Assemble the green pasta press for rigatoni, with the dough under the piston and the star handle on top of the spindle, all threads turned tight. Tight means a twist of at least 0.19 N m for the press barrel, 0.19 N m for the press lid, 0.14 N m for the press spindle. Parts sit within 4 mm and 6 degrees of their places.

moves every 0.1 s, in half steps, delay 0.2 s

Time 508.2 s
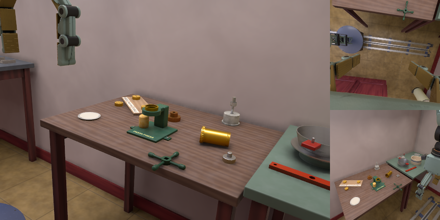C518 R435527395500600500583500445176e377350440

hold
B500497506
B500491519
B500485531
B500484533
B499489521
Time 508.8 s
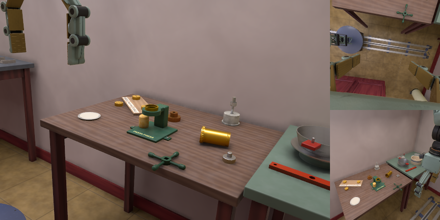C518 R440527399501600500585499448176e379350441

hold
hold
hold
hold
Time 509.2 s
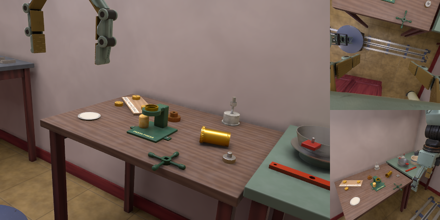C518 R448527404500600500588500453176e387350444

hold
hold
R499504522500500500460
R501510550500502500460
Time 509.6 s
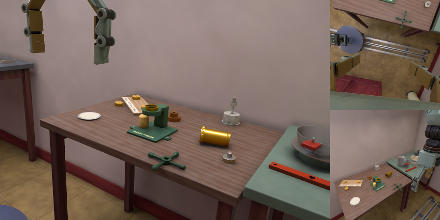C518 R448527404500600500588500452176e386350443

R502516582500506500460
R500520603500510500460
R499522615500512500460
R501524618502514499460
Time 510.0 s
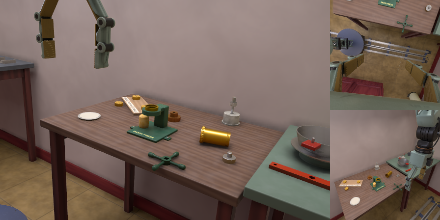C518 R448530417500600500586500449149e388349448

R501526618503514501460
R502526620504512500460
R500526621504512500466
R499526619504512500500
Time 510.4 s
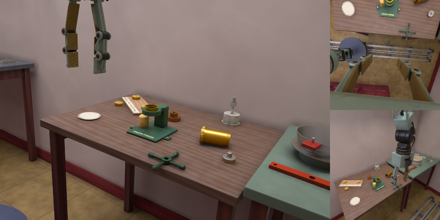C518 R448535439500600498581499442099e392348462

R502528620504512500500
R501528618504514500500
R501530618506514499500
R502530620506512499500
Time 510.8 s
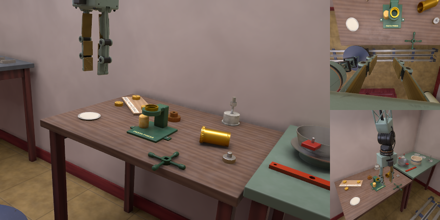C518 R448542469500600498574499433065e399349477

R499532619504512500500
R502532620504512500500
R501534618506514499500
R501534618506514499500
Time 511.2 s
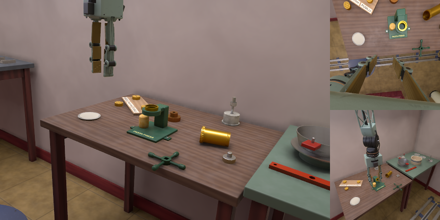C518 R448548495500600497567498426065e405353494

R501534618506512499500
R503536619504512500500
R501538618504514500500
R501540618506514499500
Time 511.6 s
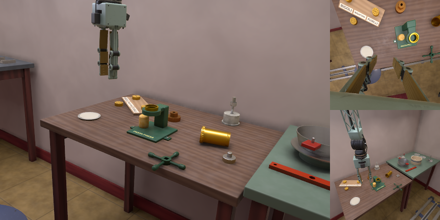C518 R448556521500600498559498419065e411359512

R502542616505512498500
R503544617504512498500
R501546618504512500500
R501548614506512499500
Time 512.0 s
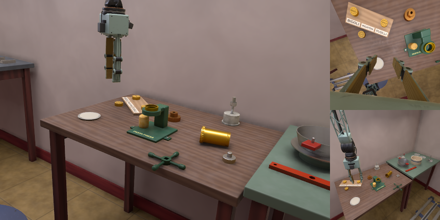C518 R448565546500600498551498414065e414367532

R502554611506514499500
R501560609506514499500
R500568603504510500500
R502574591504508498500
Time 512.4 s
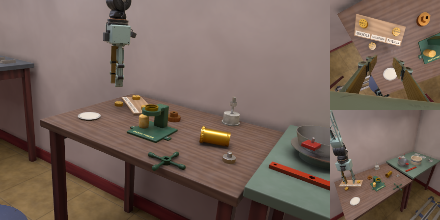C518 R448576571500600498541498409065e417377552

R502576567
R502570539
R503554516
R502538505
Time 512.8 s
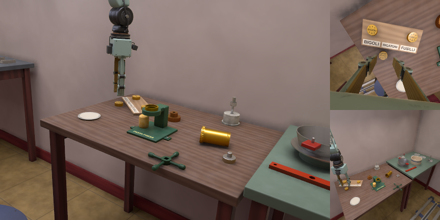C518 R447590587499600497537497407065e420392569

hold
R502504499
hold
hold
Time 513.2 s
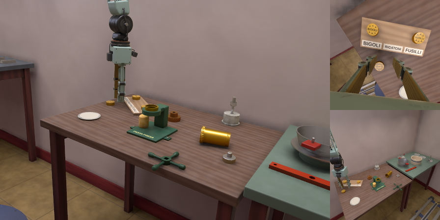C518 R448598589500600499537499407065e423400573

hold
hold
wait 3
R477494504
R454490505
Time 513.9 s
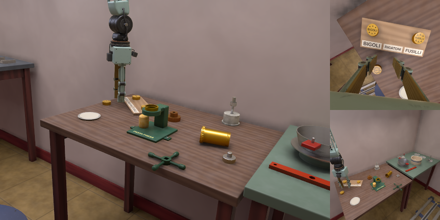C518 R448599589500600499537499407065e423400572

R437488506502500499500
R434494505
R451506503
R472514502
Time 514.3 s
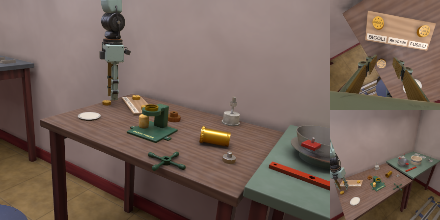C518 R438597590501600500537500407065e419397575

R489512500
hold
hold
hold
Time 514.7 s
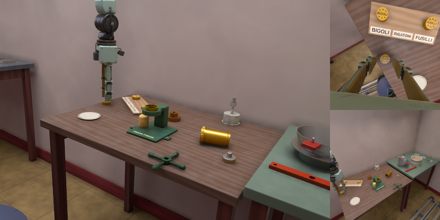C518 R432599591501600501537500407065e417397579

R499510498
R499522498
R500526500
R501520502
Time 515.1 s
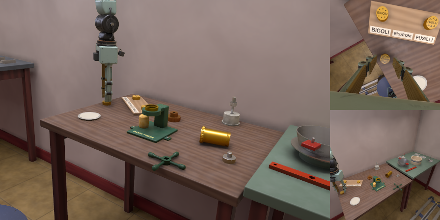C518 R432600590500600500537500407065e417398579

R500510500500500500500
hold
hold
R501500502500500500470
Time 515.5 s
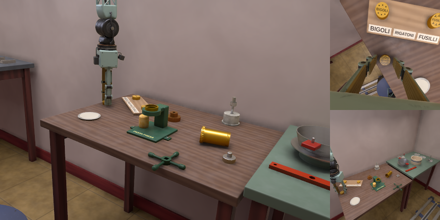C518 R432604591500600500537500407065e419402580

hold
R500500500
hold
hold
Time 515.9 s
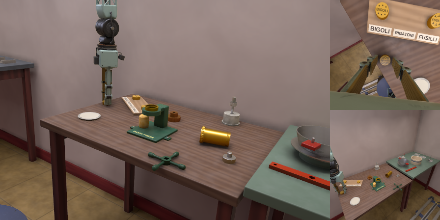C518 R432604591500600500537500407052e419402580

hold
hold
R500500500500500500492
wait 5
R502476499
R504448494
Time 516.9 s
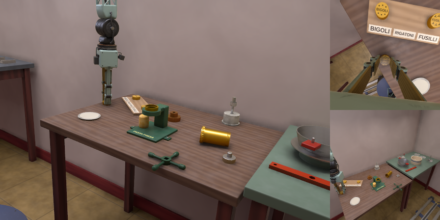C518 R432604591500600500537500407041e419402580

R516426473
R535422451
R551426429
R560436414
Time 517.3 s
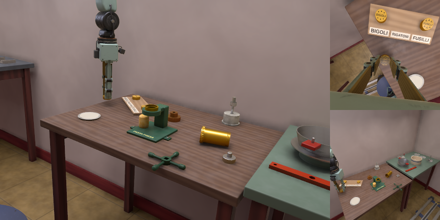C518 R434594588501600500537500407041e416393575

R565448407
R566454404
R568460403
R569464401496500500500
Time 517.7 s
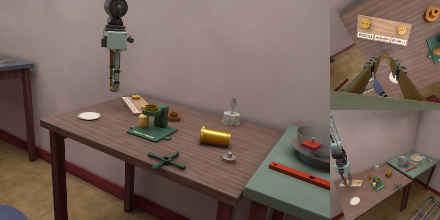C518 R444581573500600501537501407041e419381554

R570468398
R570472398
R572476397
R572480397
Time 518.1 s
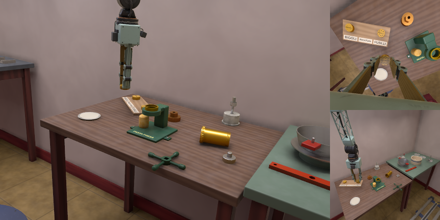C518 R461571549498600501537502407041e424376534

R572484397
R572490397
R570498402
R562506413
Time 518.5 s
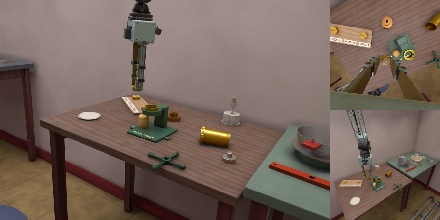C518 R475567530498600501537502407041e428375516

R544520436
R528532461
R514534483
R503528497497500499500
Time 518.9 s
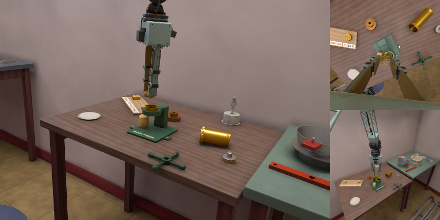C518 R489567509498600502537502407041e434380503

R498516501
hold
hold
hold
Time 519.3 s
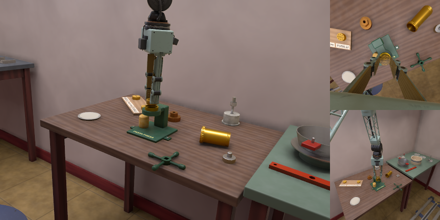C518 R491573506499600500537500407041e437384502

R500506500
R500512500
R500514500
R500510500501500497500
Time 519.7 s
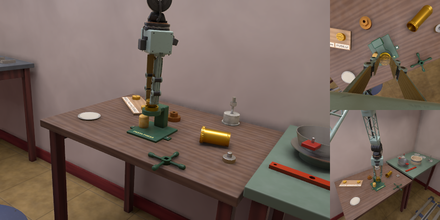C518 R491574506499600500537500407041e438385502

R501510502
R500510500
R500506500
hold
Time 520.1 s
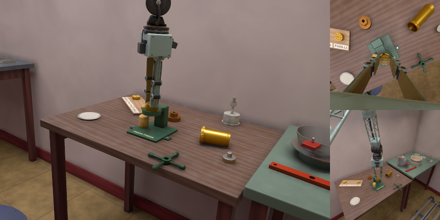C518 R491577506500600500537501407041e439386502

hold
R500504500500500500518
hold
hold
hold
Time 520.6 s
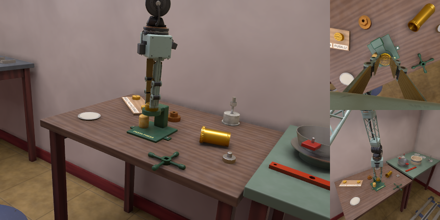C518 R491577506500600500537500407041e439387502

hold
hold
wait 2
R500476500
R499454503499504498503
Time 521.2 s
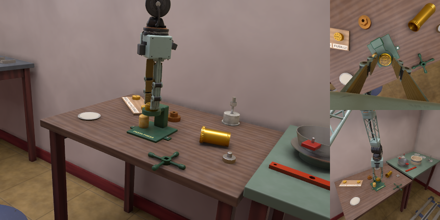C518 R491578506500600500537500407059e440387502

R482452515503518488500
R470470527507532477500
R469486523507530477500
R479498516503522483500
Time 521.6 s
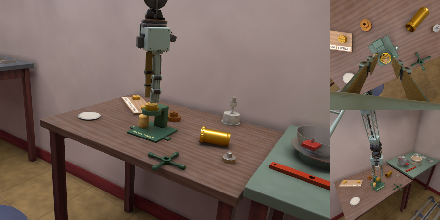C518 R490570508504600501531500405060e434380503

R484510514503518488500
R482508519503516488500
R482506515501516488500
R484506514501516488500
